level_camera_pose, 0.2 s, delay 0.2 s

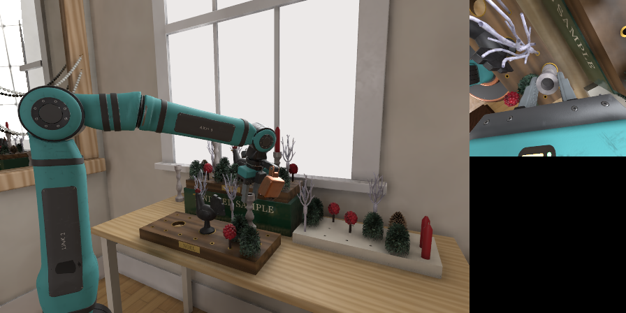R 46 278 871, -16 97 20, 79 0 61, 37. Camera 445, 0 15 99, 100 2 0
R512569468484597520579500561037

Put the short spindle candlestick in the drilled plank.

R512572468484597520579500561027
